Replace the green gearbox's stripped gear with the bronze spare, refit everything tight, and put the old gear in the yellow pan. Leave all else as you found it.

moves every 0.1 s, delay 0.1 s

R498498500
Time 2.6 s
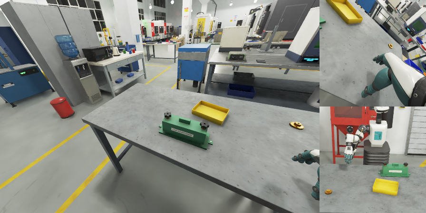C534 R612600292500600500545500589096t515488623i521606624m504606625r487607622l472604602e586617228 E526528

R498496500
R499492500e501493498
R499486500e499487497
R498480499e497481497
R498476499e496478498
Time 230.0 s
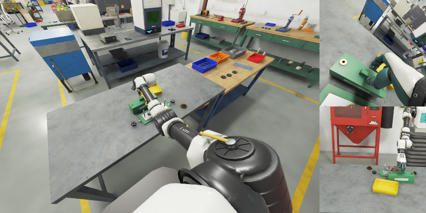C546 R465643416500600500442500581032t515523625i524571626m506570626r490540567l478539559e506600322 E464547

Rt501471499i498530498m498529501r497539553l497524546
Rt501476497i498521497m498522500r496565541l492560539
Rt500486497m499516498r499550518l492563518
Rr501527501l495539499
Rr501513498l500514495
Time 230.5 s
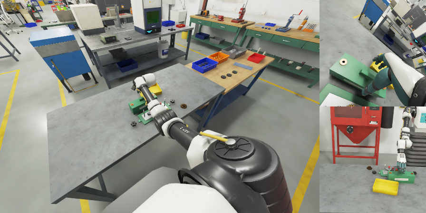C546 R465643416500600500442500581096t515489623i521605624m504603627r487597623l472595607e506600322 E464547

Rl501506497
Rl501504498
Rl500502499
R500499498t500508501i500492501m500495499r500495500l500497502
R501505499
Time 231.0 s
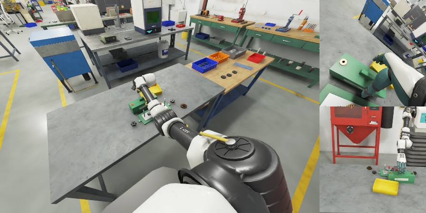C546 R465643416500600500442500581096t515489623i521604625m504605625r488606622l472603603e506600322 E464547

R501514499t500507501m500496500
R501522499r500495500l500497502
R500526498m500496500
R499525498m500496500
R499520498
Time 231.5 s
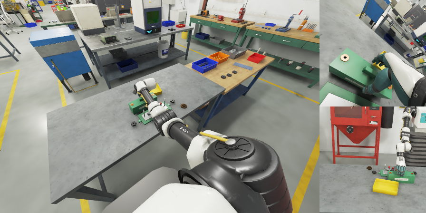C546 R465654416500600500442500581087t515496624i521597625m504598625r488598622l472597606e505600322 E464547

R500511498
hold
hold
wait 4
R500497498
hold
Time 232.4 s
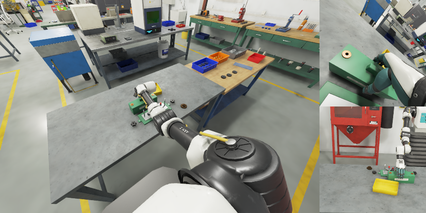C546 R465657416500600500442500581086t515496624i521597625m504597625r488598622l472597606e505600322 E464547

hold
hold
Rt500505500i500494500m500495500r500495500l500495502
hold
Rt500505500i500495500m500495500l500495502
Rt500504500i500495500m500495500r500495500l500494501
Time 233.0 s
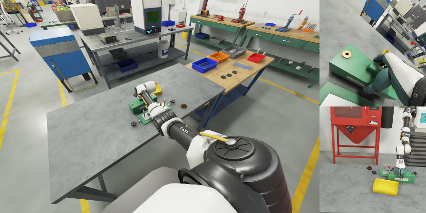C546 R465657416500600500442500581076t515501624i521592625m504593625r488594622l473591609e505600322 E464547

Rt500505500i500494500m500495500r500495500l500499500
Rt500499500m500495500l500501500
Ri500501500m500495500r500495500
Rt500513501i500494501m500498500r500494500
Rt501527499i499488500m500495499r500497500l499500500
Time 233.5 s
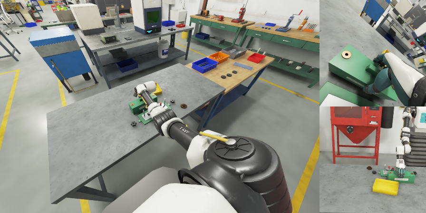C547 R465657416500600500442500581073t515500624i521589625m504588625r488588622l473589609e505600322 E464547

Rt502537496i499482499m500492499r500496500
Rt502535496
R500498498500501500500i500482499m500491499
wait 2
R500492498
R500483498
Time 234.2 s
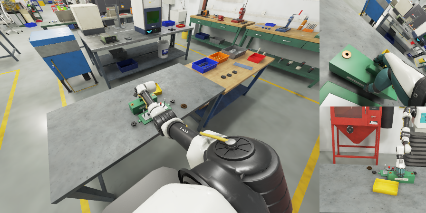C547 R465657416500600500442500582070t516503625i521588626m504589625r488589622l473589609e506600321 E464547

R500467500
R499451500
R500440499
R502440496500499500500t499533496l500501500
R510447491
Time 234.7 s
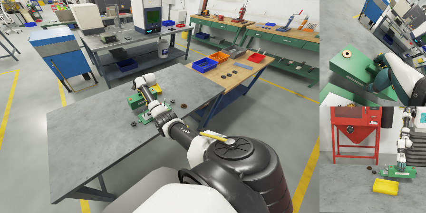C547 R466637415500600500442500582070t516503625i521588626m504589625r488588622l473589609e507600321 E464547

R519459485
R532474476
R540486470
R544494467
R541497468
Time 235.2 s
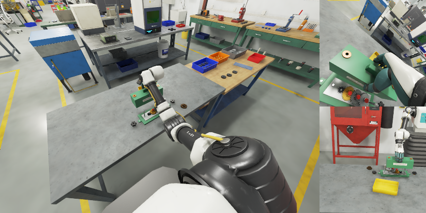C547 R481627404500600500442500581070t516503625i521588626m504589625r488589622l473590609e522610317 E464547

R531500475
R520502483
R509501492
hold
hold
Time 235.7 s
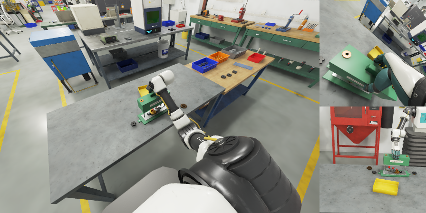C547 R490628397500600500442500581070t516503625i521588626m504589625r488589622l473590609e534614313 E464547

hold
R501495498500499500500
Rt499533496l500499500
R500496498
R499499498
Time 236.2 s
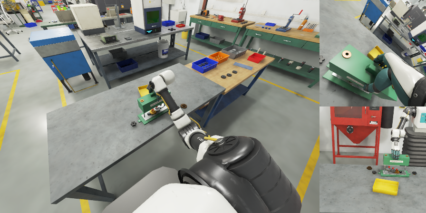C547 R490628397500600500441500581070t515503625i521588626m504589625r488589622l473589609e535614313 E464547

R499503499t499533496l500498501
R499510499500499500500
R500515499
R500519498500499501500l500499500
R500520498
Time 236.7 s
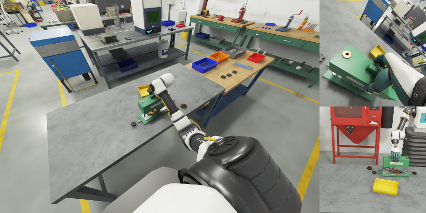C547 R490636397500600499440500580070t515503625i521588626m504589625r488589622l473589609e535616311 E464547

R499520498l500501500
R499520498
R500518498
R500515499
R500508499
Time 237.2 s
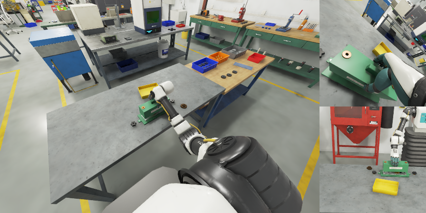C547 R490647397499600499440500580070t515503625i521588626m504589625r488589622l473589609e535618308 E464547

R500503498
hold
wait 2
R499497498
R499499498500500499500
R500501499
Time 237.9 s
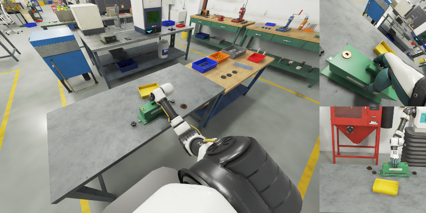C547 R490649397499600499440500580070t515503625i521588626m504589625r487589622l473589609e535619307 E464547

R500500499
R500499498
R500497498501500500500
hold
hold
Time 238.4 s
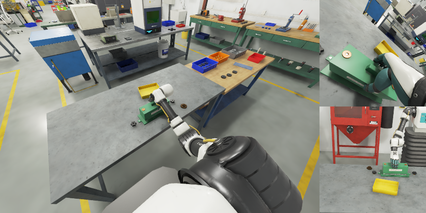C547 R490651397500600500440500580070t515503625i521588626m504589625r487589622l473589609e535619306 E464547

hold
R500499499
R500503499
R500505498r501495500l498500500
R500504498
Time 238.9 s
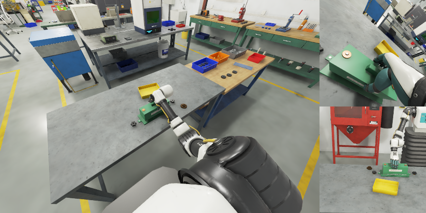C547 R490653397500600500440500580070t515503625i521588626m504589625r488589622l473589609e535619306 E464547

R500501498
hold
hold
R500499499t499525498i500486499m500493499r500496500l500501500
Rt499508500i500495500m500498500r500499500
Rt500499500i500501500m500501500r500501500
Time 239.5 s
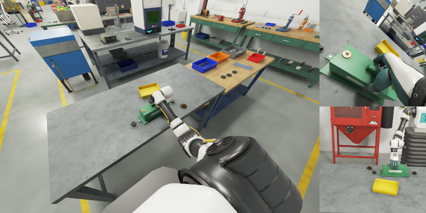C546 R490654398500600500440500580071t515503625i521588625m504589625r488589622l472589609e534620306 E464547

Rt500497500i500503500m500503500r500504500l500502499
Rt500496500i500505500m500505500r500505500l500504498
R500499498t499492500i500510500m500510500r500510500l500509496
Rt500494500i500508500m500508500l500507497
Rt500497500
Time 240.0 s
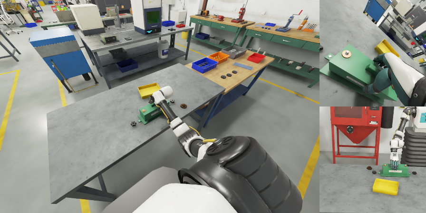C546 R490654398500600500440500580087t515495625i521597626m504597625r488597622l472595607e534619306 E464547

R499498498
hold
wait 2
R500492499
R500484499
R500473499
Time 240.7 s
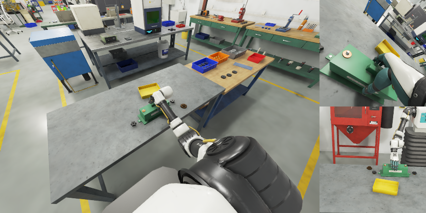C546 R490653398500600500440500580090t515494625i521599625m504599625r488600622l472598606e535619307 E464547

R499466499
R499468499
R500477499
R500487498
hold
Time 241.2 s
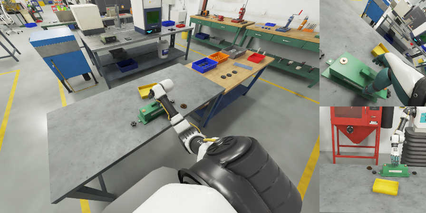C546 R490641398500600500440500580090t515494625i521599625m504599625r488600622l472598606e535617310 E464547

hold
R500498499
hold
Rm500499500
Rt500498500i498502500m500486498r500493500l500499501
Rt500496499i496504499m501459484r500465493l501484504
Rt500495499i495505499m502448461r501445470l506452494
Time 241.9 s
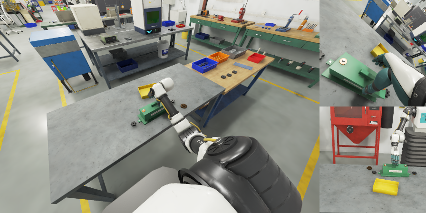C546 R490640398500600500440500580085t515492624i519602625m504582622r488589621l472594607e535617310 E464547

Rt500495499i496504499m502462455r502450453l507442468
Rm502484465r502475453l504462453
Rr501494476l501487463
Rm500499495
Rr500500498l501500497
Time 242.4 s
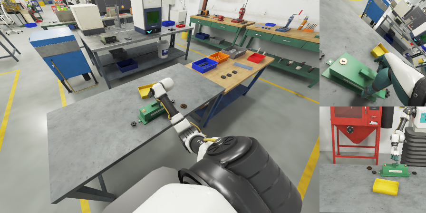C546 R490640398500600500440500580071t515488623i516604624m507544575r490540570l478539564e535617310 E464547

Rl501500498
R498498497t500512502i500493501r500500496l500501496
R492499493500497500500t500517502i500488501
R484501486500494500500i500488500l500500498
R472502477500489500500t500510500
R462503470500485500500t500509499i500492499
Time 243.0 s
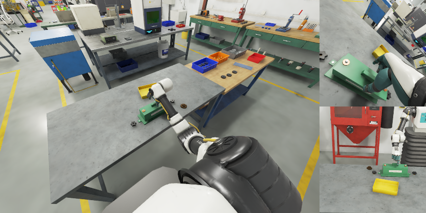C546 R486641395500600500436500577049t515504625i516590626m506544575r490540566l478539560e531619307 E464547

R455504465500482500500t500510499i500488500
R453505464500481500500t500511500i500487500
R454505464500482500500t500504500i500495500m500500499
R455506464500482500500t501514498i501487498m500500497r500501498l500500498
R458511466500482500500t500502500i500498500m500499500r500501500l501500500
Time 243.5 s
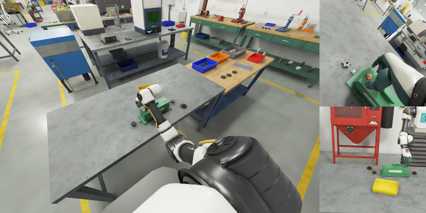C546 R464644378500600500416500554030t515516624i516578625m506544574r490540566l479539560e515622298 E464547

R463519470500482500500t500499500m500500501
R475532480500483500500t500496501i499504501r500500501l500500501
R486540488500485500500
R495536495500488500500
R499524498500492501500t500501500
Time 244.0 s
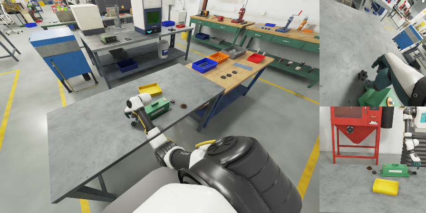C546 R451658368501600500404501528027t515518624i515575625m506544574r490540566l478539560e508622294 E464547

R500511499500496501500
R500503498
R500499498
hold
hold
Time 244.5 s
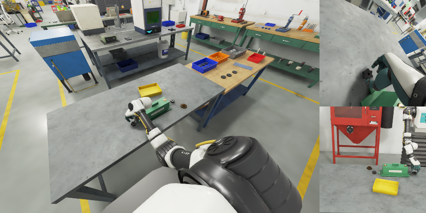C546 R451663368500600500403500523026t516518624i515575625m506544574r490540566l478539560e509622294 E464547

R500502499
R500507499500499500500
R500511499
R500511499
R499508498
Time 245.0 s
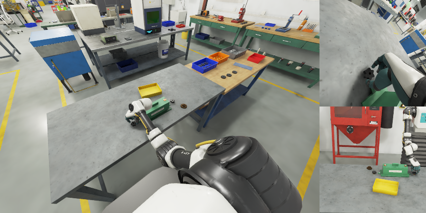C546 R451667368500600500402500522026t516518624i515575625m506544574r490540566l478539560e509622295 E464547

R500504498501500500500
hold
R500498499
hold
hold
Rt500501500i500499500
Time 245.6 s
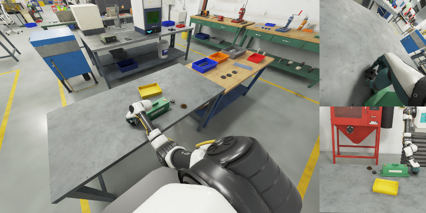C546 R451669368500600500402500522026t516518624i515575625m506544574r490540566l478539560e509622294 E464547

Rt500505500i500495500
hold
Ri500495500
Rt499504500i499495500
Rt499504500i499495500
Ri500495500
Rt500504499i501495499m500500499
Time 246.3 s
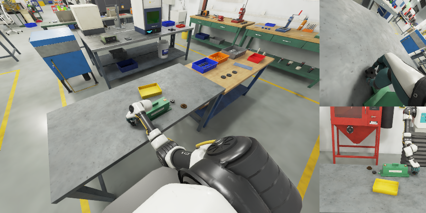C546 R451668368500600500402500522018t515524625i515569626m506544574r490540566l478539560e509622294 E464547

Rt501509497i502490497m500500497r500500497l501500498
Rt501514496i502485495
Rt501509498i501492498m500500497r500500497l501501497
Rm500500497r500500497l501501497
Ri501494499m500500497r500500497
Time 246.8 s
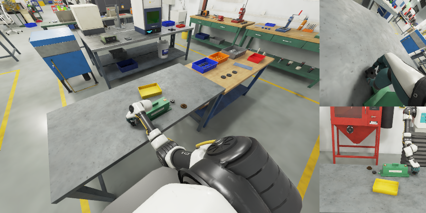C546 R451669368500600500402500522016t515525624i515567625m506544571r490540563l479540557e509622294 E464547

Rm500500497r500500497l500500498
Rm500500497r500500497l500500498
hold
R499497499t501508499i500492498m500500497r500501497l500501498
R499492499
R500484499m500500497l500501498
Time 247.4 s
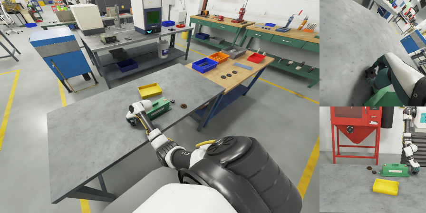C546 R451668368500600500402500522016t515525624i515568625m506544566r490541558l479540553e509622294 E464547

R500472498
R500462498m500501498r500501499
R499453499
R501450500t501509498i502492498l500501499
R506453504r499501499
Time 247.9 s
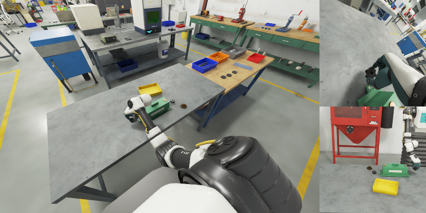C546 R451652368500600501402500522017t515525624i515568625m506545563r490542557l478541551e508621296 E464547

R513461510t501511497i502490497
R524473519t501513497i501488497
R532485525t500507498i500492498
R537494528
R534500526r500501500
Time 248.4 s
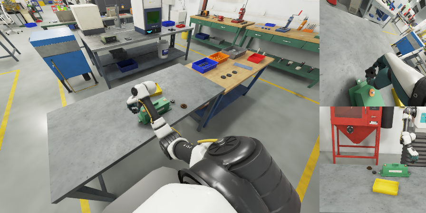C546 R461638376500600500402500522016t515525624i515568625m506545563r490543556l478542551e518617308 E464547

R525505518
R514506509
R505504503
hold
hold
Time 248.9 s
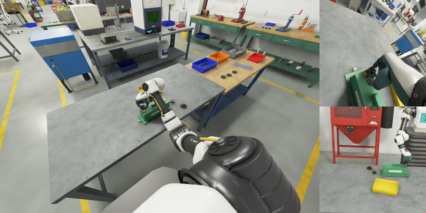C546 R470641383500600500402500522017t515525624i515568625m506545563r490543556l478542551e524616311 E464547

hold
R500500498
R499502497
R499504497
R499504498
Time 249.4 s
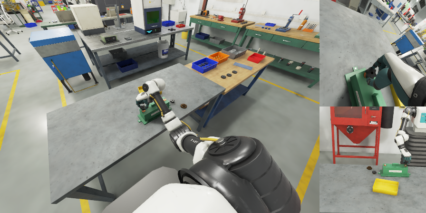C546 R470642383500600500402500522017t515525624i515568625m506545563r490543556l478542551e524616311 E464547

R500503499
R500501499
hold
Rt501509498i502492498
Rt501508499
hold
Rt500507499i501492499
R499498498500505500500
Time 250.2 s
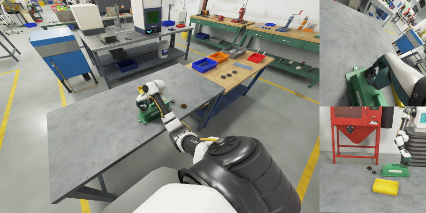C546 R470644383500600500402500522016t516525624i515568625m506545563r490543556l478542551e524616310 E464547

R499498498500516500500
R500499498500527500500
R500499498500536500500
R500499498500541499500t502509498i501491498
R499499499500543499500t502511497i501489497
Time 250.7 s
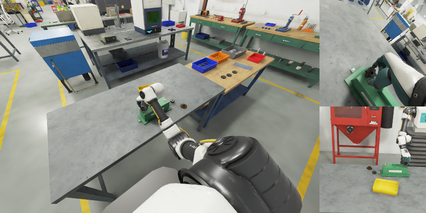C546 R470644383500600500423500564016t514525624i515568626m506545563r490543556l478542551e520622301 E464547

R500499499500543499500t503513497i501487496
R500499498501543500500t503515497i502486496
R500499498501544499500t503517495i502484495
R500498498500544499500t503519495i503482495
R499498498500541499500
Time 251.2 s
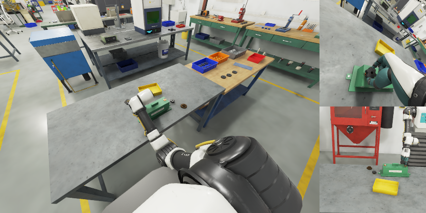C546 R470644383500600500486500599015t515526624i515567625m506545563r490543556l478542551e506623291 E464547

R499498499500535499500t502517495
R499498499500524499500i502482494
R499498499500512500500
hold
Rt504512497i501489497
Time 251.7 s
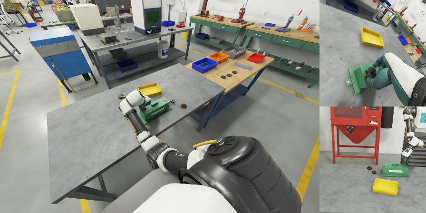C546 R470644383500600500522500598015t514526624i516567625m506545563r490543556l478542551e499620291 E464547

Rt504510498i501491498
Rt503509498i501492498
Rt500503499i500497499
Rt499499500i500501500
Rt499497500i500502500
Rt500495500i501504500
Rt500488500i500512500m500499505r500498503l500498503
